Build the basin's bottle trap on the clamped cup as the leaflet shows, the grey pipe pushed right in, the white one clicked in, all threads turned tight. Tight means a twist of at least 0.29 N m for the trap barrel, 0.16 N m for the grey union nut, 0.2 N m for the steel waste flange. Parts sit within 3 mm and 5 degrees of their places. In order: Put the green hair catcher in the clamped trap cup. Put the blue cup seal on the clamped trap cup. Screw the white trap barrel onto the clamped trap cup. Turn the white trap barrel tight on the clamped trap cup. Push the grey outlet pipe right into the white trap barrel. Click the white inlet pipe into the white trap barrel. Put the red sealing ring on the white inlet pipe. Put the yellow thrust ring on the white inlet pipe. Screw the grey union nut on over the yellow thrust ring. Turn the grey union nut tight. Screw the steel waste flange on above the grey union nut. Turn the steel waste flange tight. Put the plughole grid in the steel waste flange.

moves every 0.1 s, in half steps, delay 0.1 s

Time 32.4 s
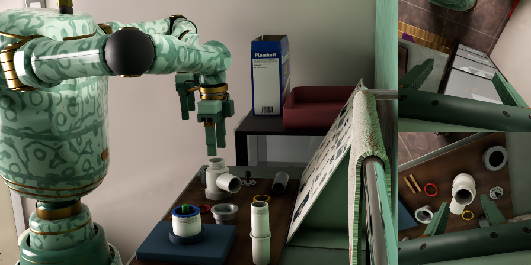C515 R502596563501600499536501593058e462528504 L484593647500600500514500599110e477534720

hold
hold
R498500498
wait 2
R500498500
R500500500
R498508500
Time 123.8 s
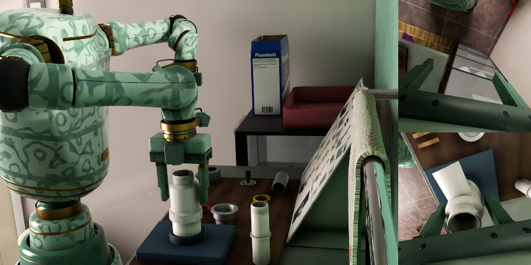C515 R484600497500600500595500469067e416534474 L484593647500600500514500599110e477534720

hold
hold
R498500500500504500500
R500500500500518500500
R500500500500538500500e500494500
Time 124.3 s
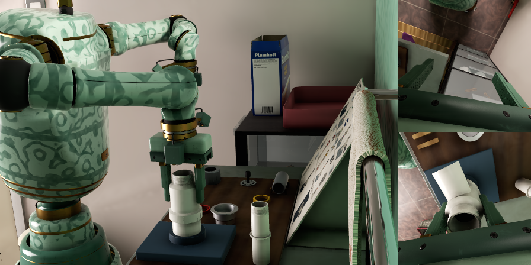C515 R484600497500600500594500466054e416534474 L484593647500600500514500599110e477534720

R500500500500570500500
R500500500500598498500
R500500500500610498500
R500500500500612498500
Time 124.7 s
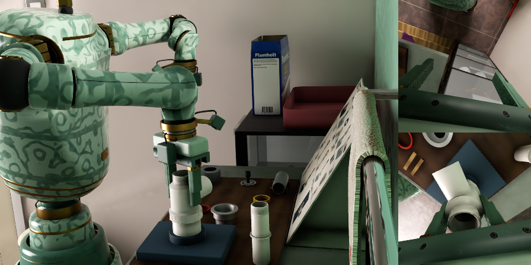C515 R483600497500600500561500421054e416534474 L484593647500600500514500599110e477534720

R500500500500616498500
R502500498498616498500
R502500498498616498500
R502500498498614498500e500500500
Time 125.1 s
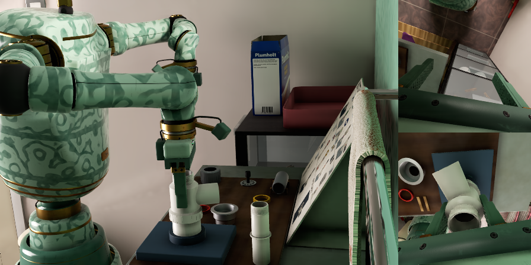C515 R483600498500600500481500402054e415536474 L484593648500600500514500599110e477534720

R502500498498616498500
R502500496498616498500
R500500496498616500500
R500500496498616500500
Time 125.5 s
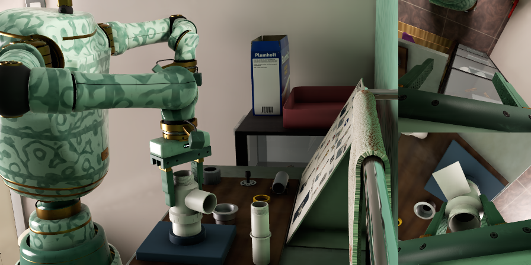C515 R484600498500600500414500450054e415537474 L484593648500600500514500599110e477534720

R500500496498606500500
R500500496498592500500
R499500494498578500500e502496500
R497500494498562500500
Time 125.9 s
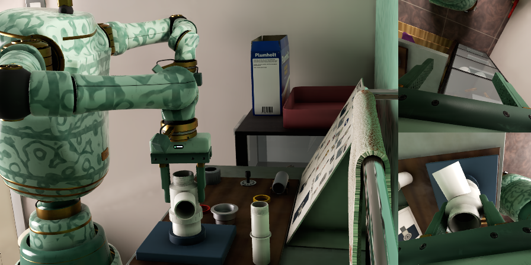C515 R484600498500600500402500521054e415538474 L484593648500600500514500599110e477534720

R497500494498542500500
R497500494498528500500
R498500496498520500500
hold
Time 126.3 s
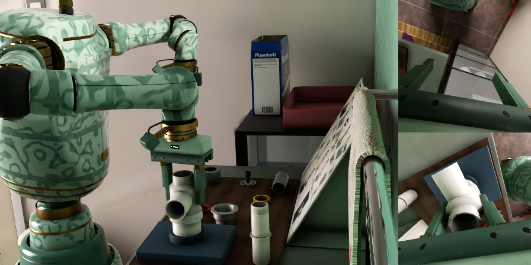C515 R484600498500600500410500544055e415538474 L484593647500600500514500599110e477534720

hold
R498500498500508500515
hold
hold
R500498500
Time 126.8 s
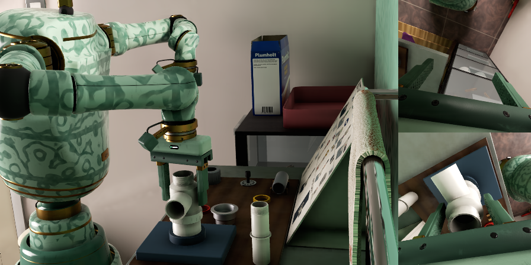C515 R483600497500600500411500546070e415538474 L484593647500600500514500599110e477534720

R500496500
R500486500
R500472500
R502450504
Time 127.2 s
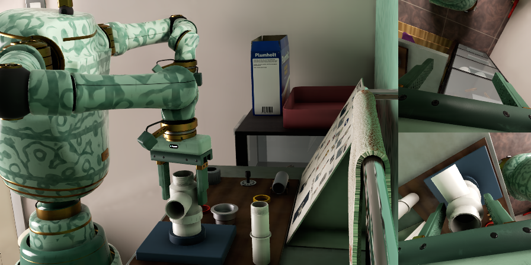C515 R484598497500600500412500548070e415537474 L484593647500600500514500599110e477534720

R507432511
R525440532500498500500
R543460552500494500500
R557490571500492500500
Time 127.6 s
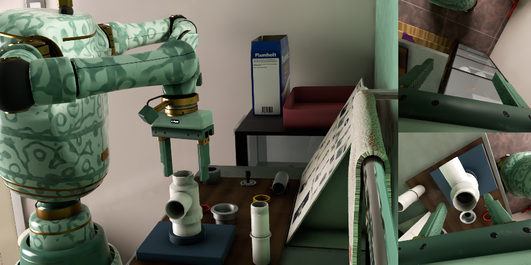C515 R486587500500600500412500547070e418534474 L484593647500600500514500599110e477534720

R566508582500490500480
R568520586500490500500
R568524586500492500500
R568526586500492500500e588506556
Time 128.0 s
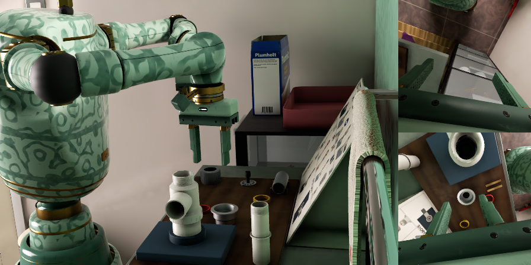C515 R501588519500600499409500541050e441535484 L484593647500600500514500599110e477534720

R568528586502490498500
R570530586502490498500
R570530584500490498500
R568532584500490498500
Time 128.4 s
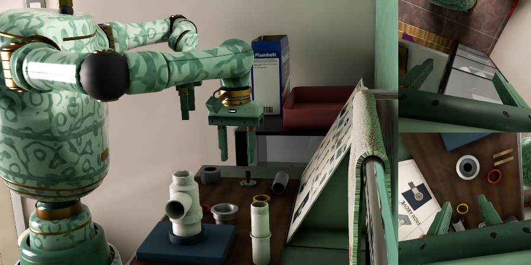C515 R514593535500600500406500535050e454536494 L484593647500600500514500599110e477534720

R568534582500492498500
R568536582500492498500
R566538580500492498500
R557540571500492498500
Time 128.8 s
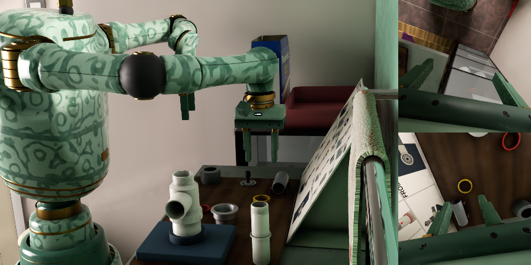C515 R529600553499600499404500529050e469541514 L484593647500600500514500599110e477534720

R550540560500494498500
R534530539
R520522522
R509510507
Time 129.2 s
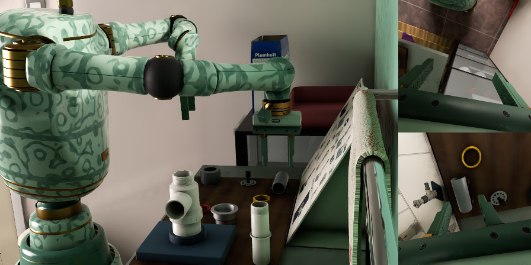C515 R539608566499600499403500525050e475545533 L484593648500600500514500599110e477534720

hold
hold
hold
R500500500
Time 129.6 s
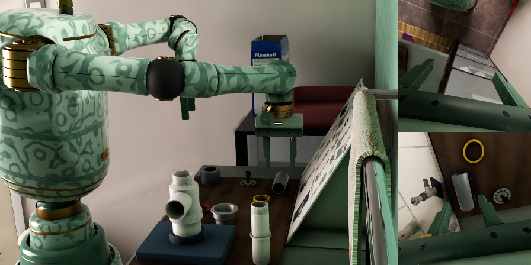C515 R540609567500600499403500525050e476546535 L484593647500600500514500599110e477534720

hold
R500502500
R500508500
R500518500502500500500
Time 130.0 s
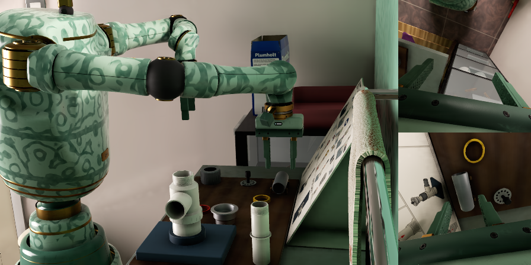C515 R541610567500600499403500525050e476546536 L484593647500600500514500599110e477534720

R500532500
R500538500
R500536502
R498528502
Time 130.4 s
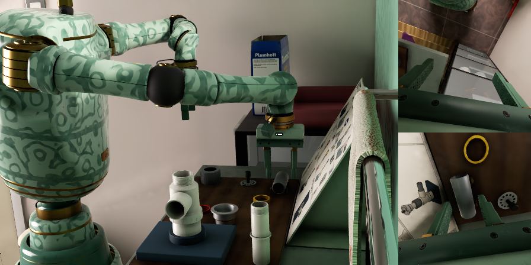C515 R541617567500600500403500525050e476550537 L484593647500600500514500599110e477534720

R498518500
hold
R500500500
hold
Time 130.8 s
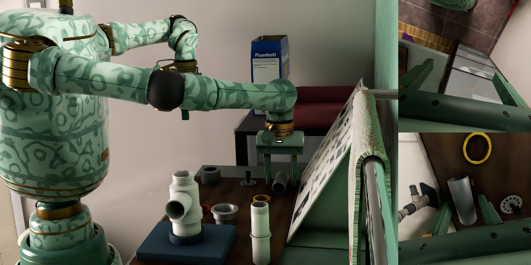C515 R541620567500600500403500525050e475552538 L484593647500600500514500599110e477534720

hold
hold
R500498500500500500473
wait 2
R500500498
